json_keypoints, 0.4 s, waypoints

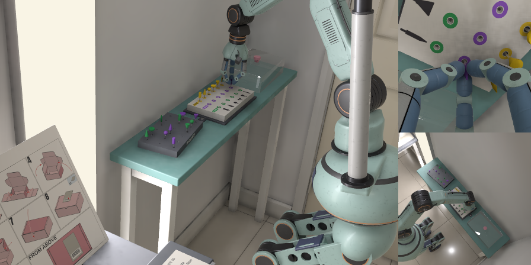R 450 -151 61, 1 0 -100, 100 2 1, 4, tips 0 -8 146, 10 6 146, -9 5 146. Base. Camera -288 1576 872, 39 -78 -49, -87 -48 9
{"arm": {"points": [448.9, -150.7, 181.2, 438.0, -150.9, 61.1, 462.1, -150.4, 61.3], "thumb": [0.0, -8.4, 146.3], "index": [9.8, 5.9, 146.4], "middle": [-8.9, 4.9, 146.2]}, "base": [0.0, 0.0, 0.000]}

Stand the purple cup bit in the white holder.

{"arm": {"points": [449.0, -150.7, 181.7, 435.2, -151.0, 61.5, 465.1, -150.4, 61.9], "thumb": [0.0, -12.8, 146.2], "index": [11.6, 7.0, 146.3], "middle": [-11.3, 6.9, 146.1]}}
